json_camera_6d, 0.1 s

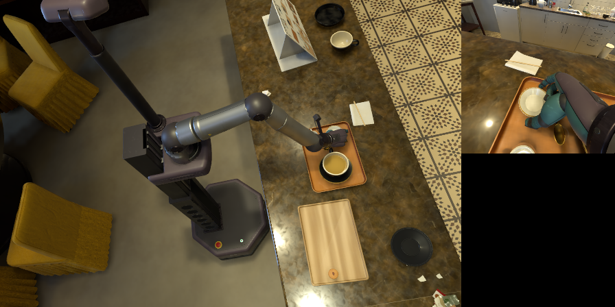R 482 -93 1634, 16 -9 98, 98 -14 -17, 54, tips 14 -1 124, 15 93 125, 6 43 74, -10 40 64, -21 39 59. Base. Camera 1532, -21 -41 -89
{"arm": {"position": [0.482, -0.093, 1.634], "rotation": [-0.152, -0.986, -0.067, 0.976, -0.139, -0.167], "gripper": 0.054, "thumb": [0.014, -0.001, 0.124], "index": [0.015, 0.093, 0.125], "middle": [0.006, 0.043, 0.074], "ring": [-0.010, 0.040, 0.064], "little": [-0.021, 0.039, 0.059]}, "base": [0.000, 0.000, 0.000]}

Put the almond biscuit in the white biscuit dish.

{"arm": {"position": [0.482, -0.093, 1.632], "rotation": [-0.150, -0.986, -0.067, 0.976, -0.137, -0.168], "gripper": 0.054, "thumb": [0.015, -0.001, 0.124], "index": [0.015, 0.094, 0.125], "middle": [0.006, 0.044, 0.074], "ring": [-0.010, 0.040, 0.066], "little": [-0.021, 0.039, 0.059]}, "base": [0.000, 0.000, 0.000]}
